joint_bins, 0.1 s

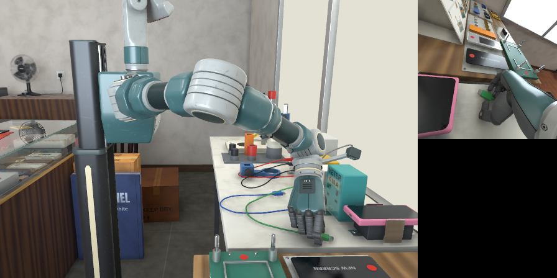R joints 104 55 -126 97 -109 96 -16, 508 -390 -4, 18 -10 -98, -46 -89 0, 15, tips 17 26 106, 17 68 108, 6 44 74, -10 40 66, -22 39 60. Torso joints 583. Base. Camera 233 -970 358, 5 97 -22, 100 -5 1

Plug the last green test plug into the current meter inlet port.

128 128 128 128 128 128 128 22 128 129 128 128 127 128 128 128 128 128 128 128 128 128 128 128 128 128 128
